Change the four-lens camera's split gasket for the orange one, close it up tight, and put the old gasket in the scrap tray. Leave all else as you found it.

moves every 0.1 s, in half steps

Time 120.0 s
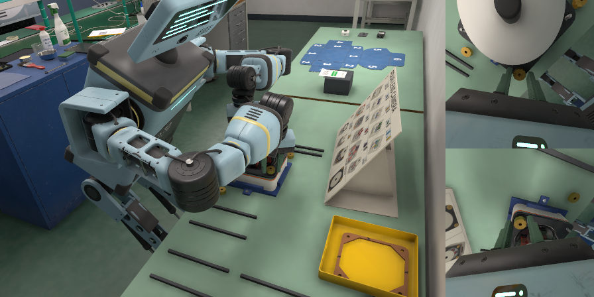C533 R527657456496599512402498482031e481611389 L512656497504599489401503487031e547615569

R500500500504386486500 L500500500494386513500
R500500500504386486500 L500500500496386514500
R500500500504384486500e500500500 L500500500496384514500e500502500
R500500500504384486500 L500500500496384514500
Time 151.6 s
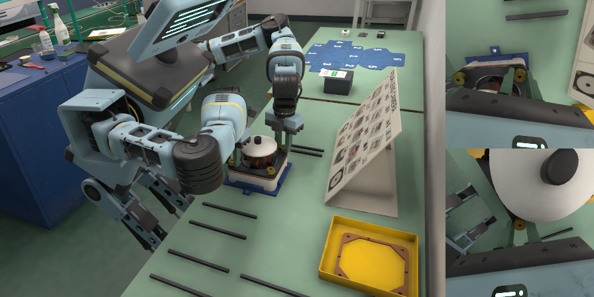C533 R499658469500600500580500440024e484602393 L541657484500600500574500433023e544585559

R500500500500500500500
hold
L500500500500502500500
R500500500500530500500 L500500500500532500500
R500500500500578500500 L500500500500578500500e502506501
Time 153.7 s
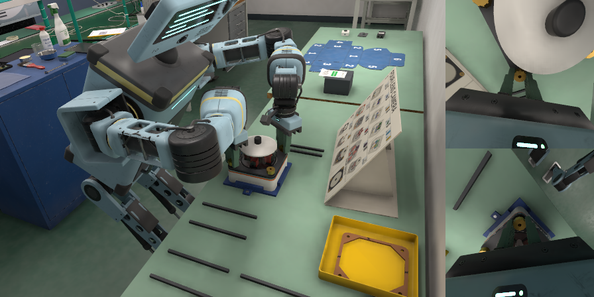C533 R499658469500600500452500588023e483595394 L541657484500600500460500592022e546596560

R500500500500616500500e499488502 L500500500499616502500
R500500500500616500500 L500500500499616502500
R500500500500618500500e499486504 L500500500500618500500e502506501
R500500500500618500500 L500500500500618500500
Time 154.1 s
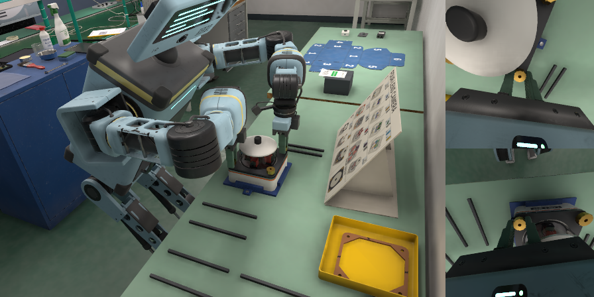C533 R499658469501600500537500593023e483593394 L541657484500600500545500589022e546599560

R500500500500616500500 L500500500499618502500
R500500500502616501510e498486503 L500500500499616502510e502506501
R502500501502588501504 L500500500499586502505
R502498501500540500500 L500500500500540500500
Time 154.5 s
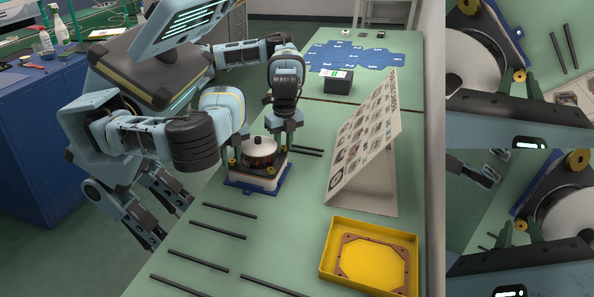C533 R498658469500600500592500539032e482590394 L540657484500600500595500530027e547600560

R507498500500510500500
R503500499499500502503 L500500500499500502504
R501498498501470491500 L499498502499470509500
R503496499504424479500 L500494500497424522500
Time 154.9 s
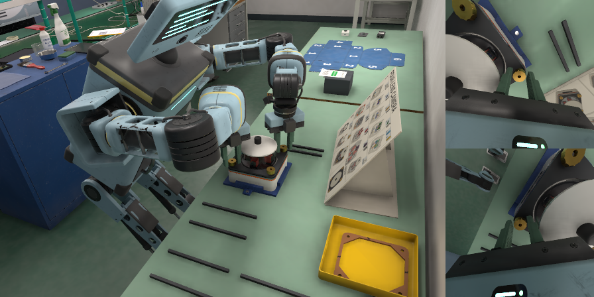C533 R499658469503600500590498543030e482590394 L541657484498600500594502534031e547601561

R502494501501394479500e484502480 L499494497500394522500e502504516
R501496503494384487500 L500496500507386512500
R499498502488384492500e498500499 L502498501513384506500e498484503
R500500500487384494500 L500500500513384506500
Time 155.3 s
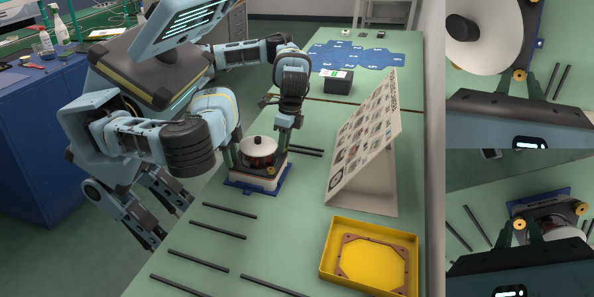C533 R499657469511599504529493595030e480591391 L541656484489599496537508592031e547600563

R500500500487384494500e500500500 L500500500514386504500e499484502
R500502500486386496500 L500500500514386504500
R500500500486386496500e502502501 L500500500514384504500e499480497
R500500500488384497500 L500502500514384504500
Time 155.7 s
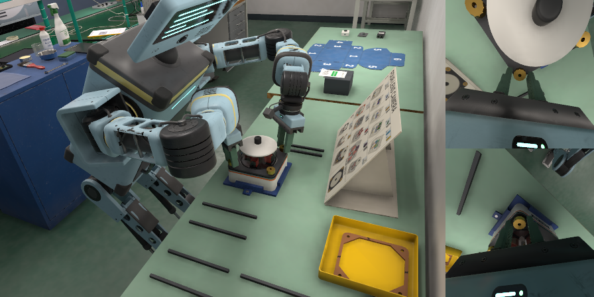C533 R499657469511599504446503584030e480591391 L541656484488599496453498588031e546597563

R500500500489384495500e498498499 L500500500514386504500e494482498
R498500499487384494500 L500500500514384504500
R498500499487386494500 L500498500514384504500e497482498
R500500500486384496500 L500500500514384504500
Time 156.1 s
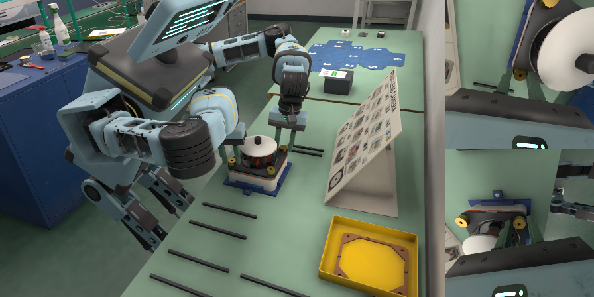C533 R499657469512599504401511512030e480591391 L541656484489599496403490521031e546593563

R502500501486384496500e500498500 L500500500514386504500e497480493
R500500500487384494500 L500500500514386504500
R500500500487384494500e498500499 L500500500514384504500e494474494
R500500500486386496500 L500500500514384504500
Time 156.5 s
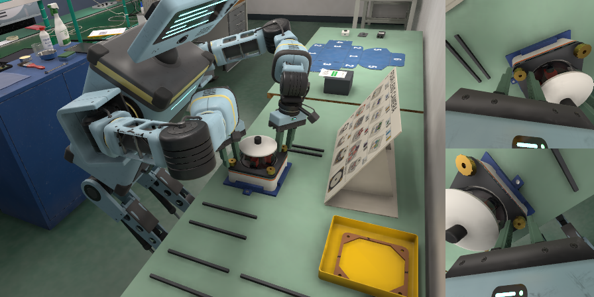C533 R499657469512599504428512431030e480592391 L541656484489599496422489439031e545588562

R500500500486386496500e500500500 L500500500514384504500e493474496
R500500500488386497500 L500500500513386506500
R501500498486384496500e498500499 L500498500514386504500e492472495
R500500500487384494497 L500500500514386504496
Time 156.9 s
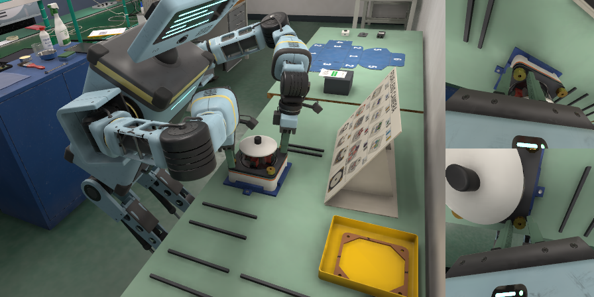C533 R499657469511599504506503400030e480592391 L541656484488599496497496400031e543583560

R500502500489388502500e504500505 L500502500512390496500e482454484
R500506500488398514500 L500506500513398484500
R500506500488416518500 L500506500512414482500e474448466
R500502500492452512500 L500504500507452490500
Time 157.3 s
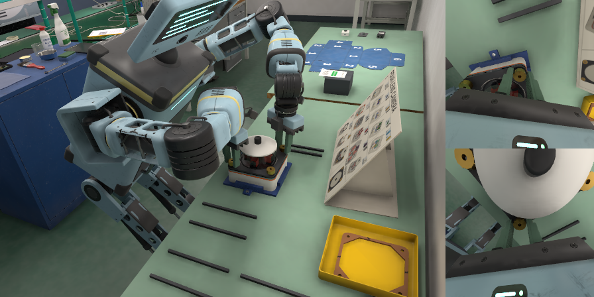C533 R499658469501600501573500431027e482593393 L541657484498600499566500425027e539573555

L500500500502486497500
hold
hold
R500502500500500500472 L500500500500500500473
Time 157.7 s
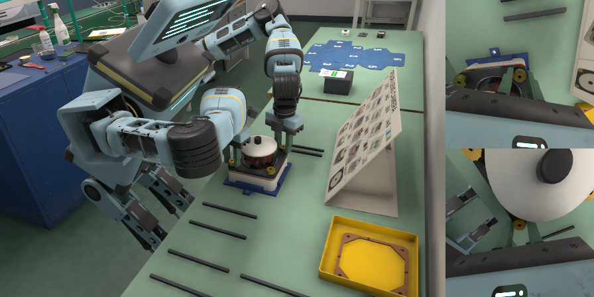C533 R499658469500600500577500436027e483593394 L541657484500600500571500429027e538572554

hold
hold
hold
R500500500500514500500 L500500500500514500500
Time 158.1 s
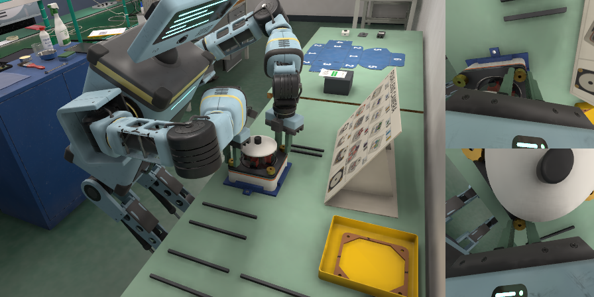C533 R499658469500600500577500437023e483593394 L541657484500600500571500430024e538572554

R500500500500558500500 L500500500500558500500
R500500500500598500500e499486502 L500500500500598500500e512524510
R500500500500614500500 L500500500499614502500
R500500500500616500500 L500500500499616502500e512526510
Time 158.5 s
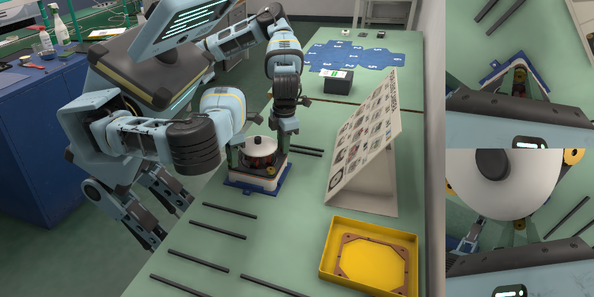C533 R499658469500600500526500403023e483591394 L541657484500600500517500401024e540576556

R500500500500618500500 L500500500499616502500
R500500500500618500500e499484504 L500500500499616502500e507520507
R502500501499616502500 L500500500499618502500
R502500501499616502500 L500500500499618502500e507520507
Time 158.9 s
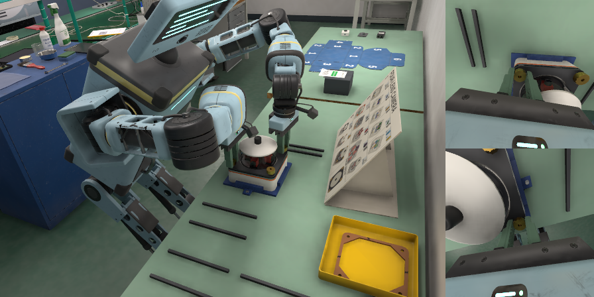C533 R499658469500600500442500418023e482589394 L541657484500600501435501424024e542581558

R502500501500618500500 L500500500499618502500
R502500501500618500500e498482506 L500500500499616502500e507520507
R502500501500616500500 L500500500499616502500
R502500501500616500500 L500500500499616502500e506518506
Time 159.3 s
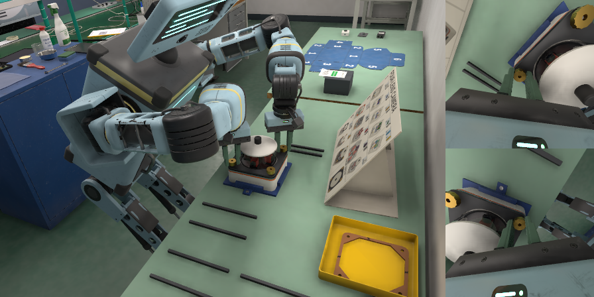C533 R499658469500600500402500482023e482585395 L541657484501600501400501491024e544586559

R502500501499618502500e498482506 L500500500499616502500
R500500500499618502500 L500500500499616502500
R500500500500616500500 L500500500499616502500e504514505
R500500500500616500500 L500500500499618502500
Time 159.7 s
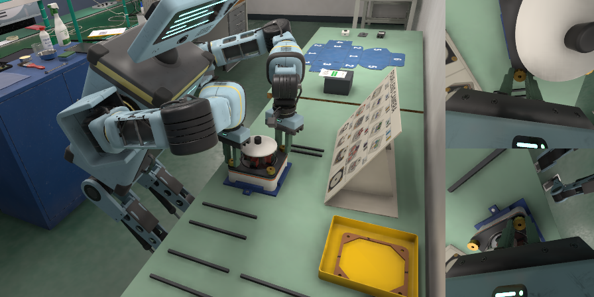C533 R499658469500600500431500572023e481582397 L541657484501600500438500578024e545589560

R500500500500616500500e496478507 L500500500499616502500e503514499
R500500500500616500500 L500500500502616501500
R500500500500616500500 L500500500500616500500e503514499
R499500502500618500500 L500500500500618500500
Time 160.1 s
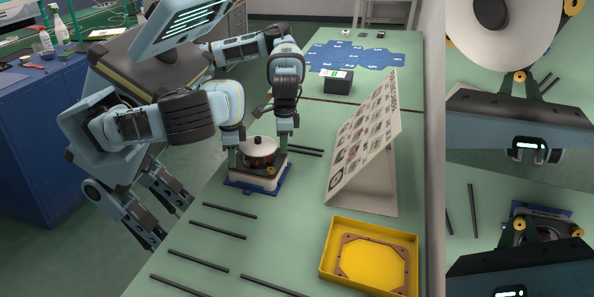C533 R499659469500600500500500600023e481577398 L541657484500600500509500600024e545592560

R501500503500618500500e497476512 L500500500500618500500e502510501
R501500503500616500500 L500500500499616502500
R501500503500616500500 L500500500499616502500e502510504
R501500503502602501510 L500500500500602500510
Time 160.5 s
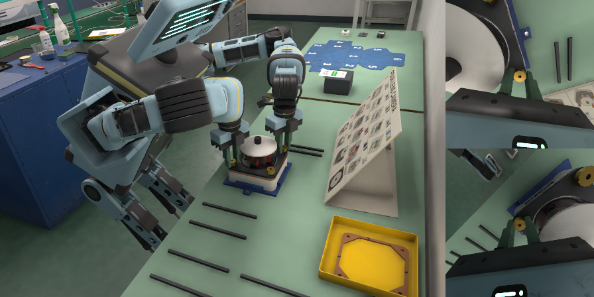C533 R499659469500600500584500555022e480572401 L541657484500600500588500547024e546595560

R502500501502560501505 L500500500500560500504
hold
hold
hold
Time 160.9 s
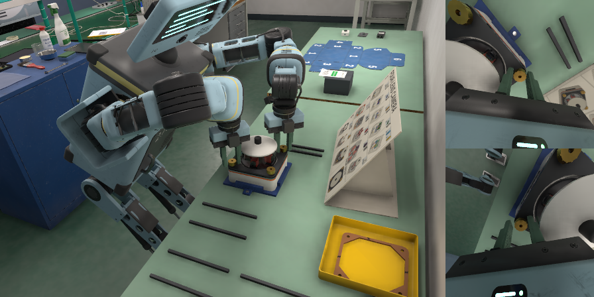C533 R498659469500600500595500531032e479571401 L541657484501600500598499522027e546596560

hold
hold
hold
R502498501501486496504 L500498500499486504503
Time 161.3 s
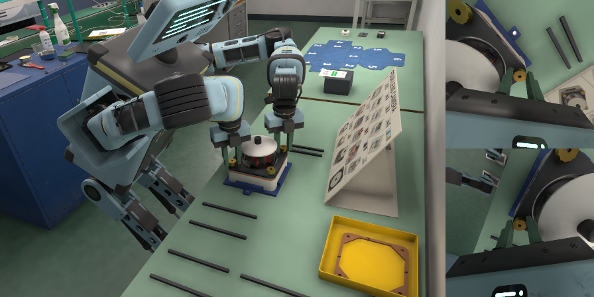C533 R499659469500600500595500531027e479571401 L541657484500600500598500522028e546596560

R503496499501444484500e488492490 L500496500498444518500e501502510
R503492502502404475500 L498494499496406524500
R501494503498388482500 L502494501505390515500e501496513
R501496503492386490500 L502498501512388508500
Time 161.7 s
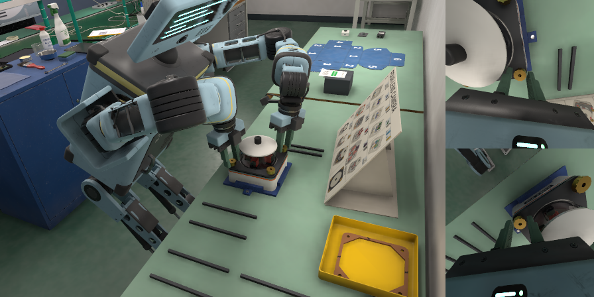C533 R499657469511599504561490579031e477572398 L541656484489599496567510573031e546596563

R500500500487386494500e501510496 L500500500514388504500e497482498
R501500498486386496500 L498502499514386504500
R500500500486386496500e502508497 L500500500512386503500e497478498
R500500500487386494500 L502500501514386504500
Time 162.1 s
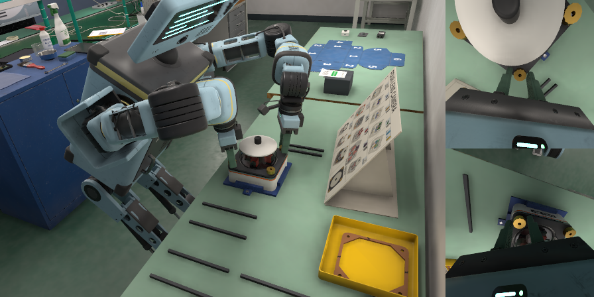C533 R499657469511599504480498598031e477574396 L541656484489599496488503599031e546592562

R498502499487388494500e502510497 L500500500514388504500e495478497
R500500500487388494500 L500500500514388504500
R500498500486386496500e502508497 L500498500514388504500e495476497
R500500500486388496500 L500500500514388504500
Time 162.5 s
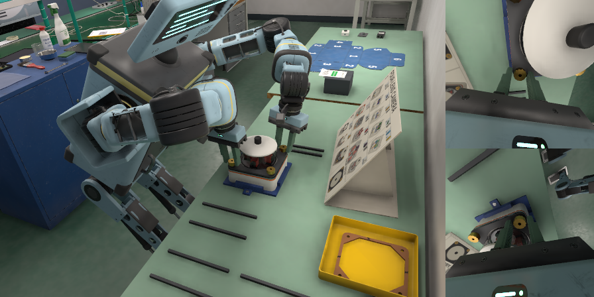C533 R499657469512599504413508548031e478576395 L541656484488599496418493556031e544588562

R500502500488388497500e502506497 L500500500512388503500e491474496
R500502500488386497500 L500502500514386504500
R500498500487386494500e499506497 L500500500514386504500e493474493
R500500500487388494500 L500500500514388504500
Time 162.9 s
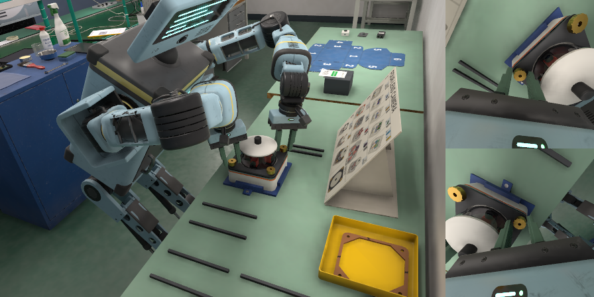C533 R499658469512599504407512466031e478578395 L541657484489599496404488474031e543583560

R500500500486388496500e501506498 L500498500514388504500e490470493
R500500500486386496500 L500500500514386504500
R500500500489386495500e499506497 L500500500514386504500e487468491
R500502500488390500496 L500502500512390500497
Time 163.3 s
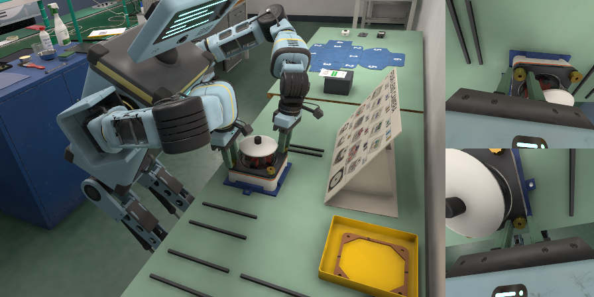C533 R499658469511599504466508406031e478580394 L541657484488599496457492410031e540576558

R500504500487398508500 L500502500512398489500e476454475
R499506502488406518500e526552508 L500506500514406483500
R500504500492438516500 L500504500510438485500
R501502498496474507500 L500502500
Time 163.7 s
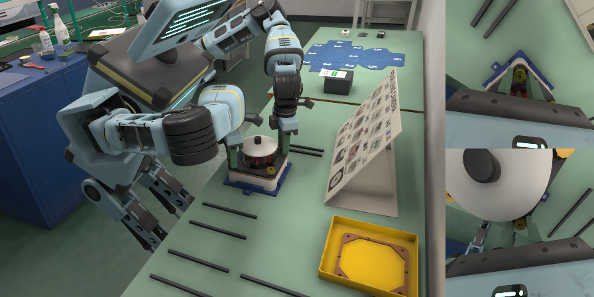C533 R499658469500600501529501404027e482587395 L541657484499600500521500402028e535567552

hold
hold
R500502500500502500473 L500500500500500500472
hold
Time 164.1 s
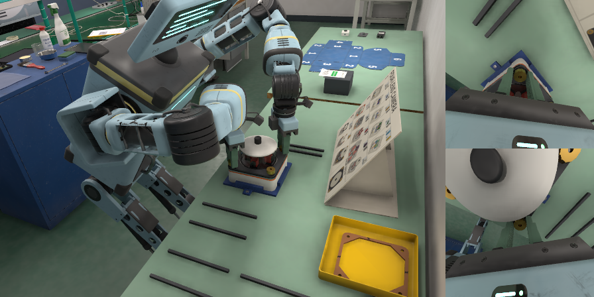C533 R499658469500600500531500405023e482587395 L541657484500600500522500402025e535567552

hold
hold
R500500500500502500500 L500500500500504500500
R500500500500536500500 L498500499500536500500e521534519
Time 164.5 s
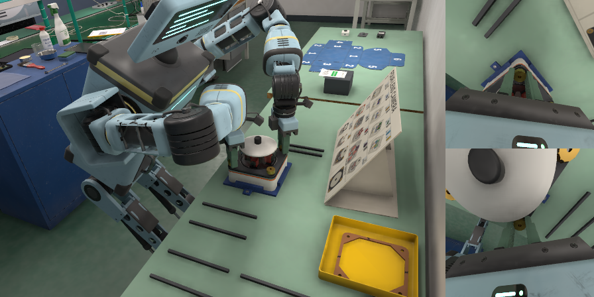C533 R499658469500600500527500404023e482587395 L541657484500600500518500402023e535567552

R500500500500578500500 L500500500499578502500e535560530
R500500500500600500500 L500500500499600502500
R499500502500606500500 L500500500500606500500
R499500502500606500500 L500500500500606500500e511524509
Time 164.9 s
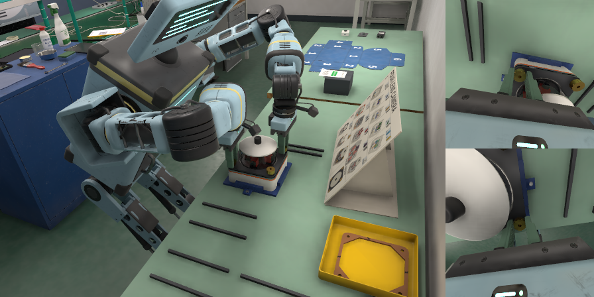C533 R499658469500600500455500411023e482585396 L541657484500600500447500415023e541577556

R499500502500604500500 L500500500499606502500
R501500503500606500500 L500500500499606502500e509522508
R502500501500608500500 L500500500499606502500
R502500501500606500500 L500500500500604500500e506516509
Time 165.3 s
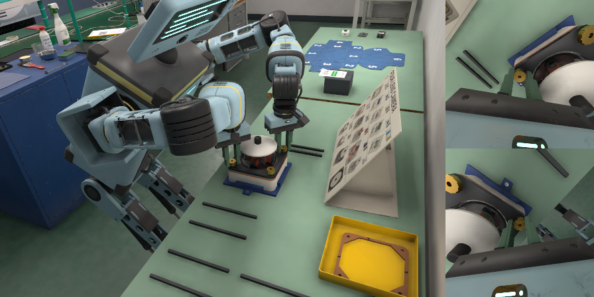C533 R499659469500600500405500470022e482582396 L541657484500600500402500479023e543582558

R502500501500606500500 L500500500499604502500
R502500501500606500500e497480508 L500500500499606502500e504514505
R502500501500606500500 L500500500500606500500
R502500501500606500500 L500500500500606500500e504512505
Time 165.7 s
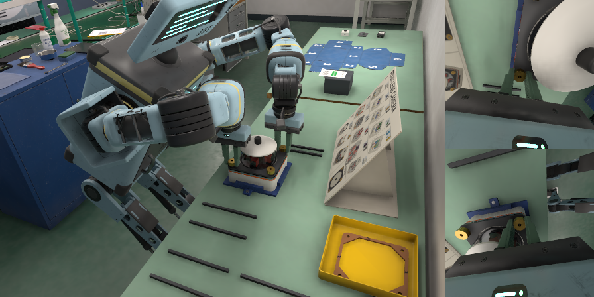C533 R499659469500600500412500548022e481579398 L541657484500600501417500555022e544586559

R502500501500606500500 L500500500499606502500
R502500501500606500500e498478511 L500500500499606502500e502518504
R502500501500606500500 L500500500499606502500
R502500501500606500500e495478511 L500500500499606502500e505512503
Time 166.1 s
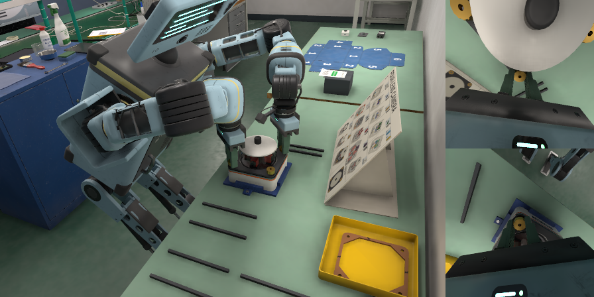C533 R499659469500600500472500596022e480574400 L541658484501600500481500598022e545589559

R502500501500606500500 L500500500499606502500
R502500501502606501500e496476514 L500500500499606502500e501512503
R503500502502602501500 L500500500499602502500
R503500502500570500500 L500500500500570500500
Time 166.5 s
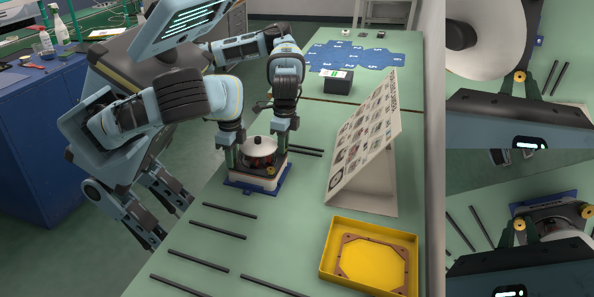C533 R499659469500600500545500589022e479569402 L541658484500600500553500585022e545592560

R503500502500530500500 L500500500500530500500
hold
hold
R502500501500534500500e504516491 L502500501500526500500
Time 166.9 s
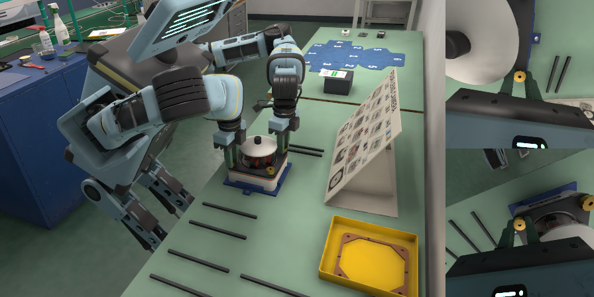C533 R499659469500600500553500585022e479569403 L541658484500600500560500580022e546593560

R503500502500560500500 L502500501500544500500
R503500502500546500500 L502500501500532500500
R504500501
hold
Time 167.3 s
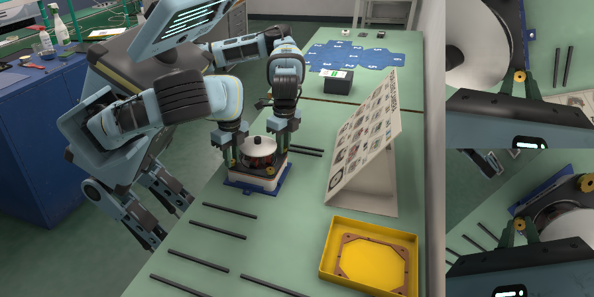C533 R498659469500600500573500569022e479570402 L541658483500600500573500569022e546593560

hold
R504500501500504500510 L501500503502504501510
R504500501500504500505 L501500503502504501505
hold
hold
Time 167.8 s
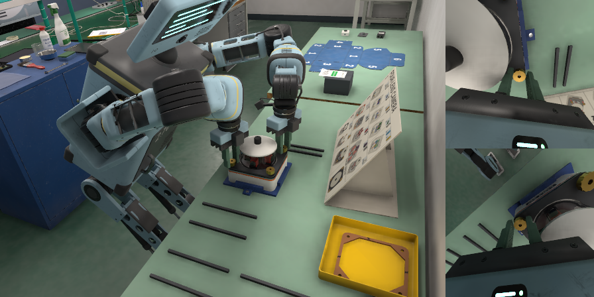C533 R498659469500600500574500568026e479570402 L541657484500600500574500568027e546593560

R504498501503500492500e496508488 L500498500497500508500
R504492501508500481500e485514471 L500492500492500519500
R504482501507500478500e482510469 L502482501491500521500e502504518
R502476501e485496483 L502476501
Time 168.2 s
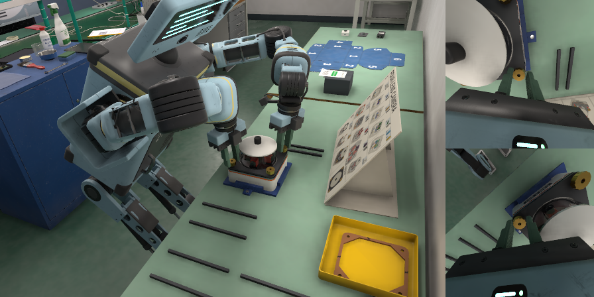C533 R499657469510599504574490567027e477572398 L541656484490599496573510567027e546595563

R500464500502498497500e484488492 L500460500
R498448499e480496482 L500446500
R494444494e479502477 L499440509501500498540
R488452485e477506473 L495452530501500498540
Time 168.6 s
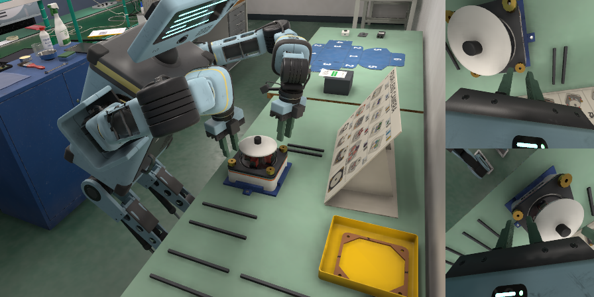C533 R499647468512599505573488567027e473570394 L541645485489599496573511567030e545590564

R476462467499500502540e465506463 L492462557502500497540
R457470445497500505540e449520443 L487472585503500495500
R446472429497500508540e434532433 L484474597503500492500
R441474423497500508528 L483476603503500492500
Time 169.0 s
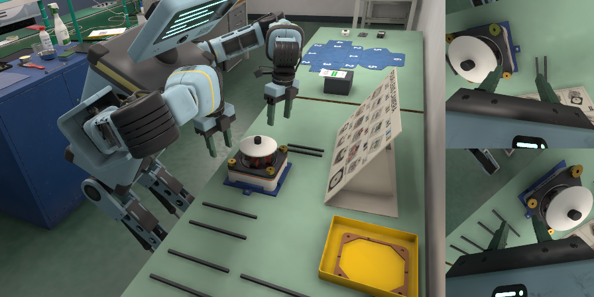C533 R492640460510599503573490567048e462575382 L538639498492600497574508567070e542586580

R443476427496500509500e423528442 L482476601504500493500
R447480432495498511500e432536451 L482478596504500493500
R458484444496498509500 L488482576503500495500
R472490463497500508500 L493488551503500495500
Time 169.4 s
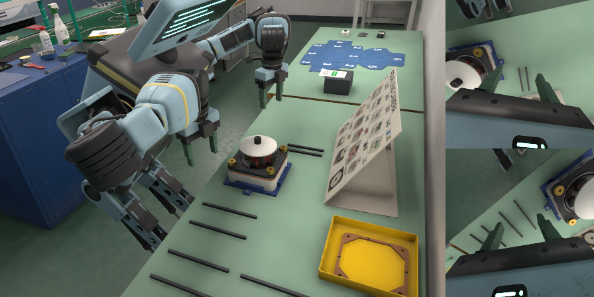C533 R479635443503600501574497568069e446581372 L534633521499600499574502567070e536585598

R484494480498500506500 L497494527
L500498512
hold
hold
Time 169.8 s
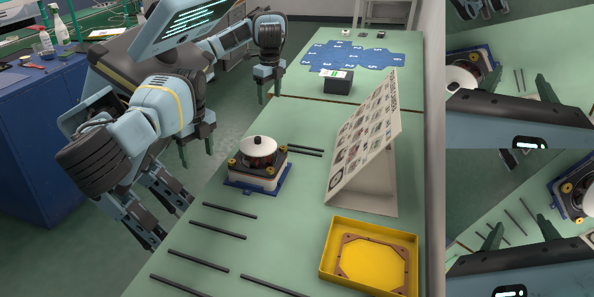C533 R477634440500600500574500568069e444582370 L534632525500600500574500568070e535585601

hold
hold
hold
hold
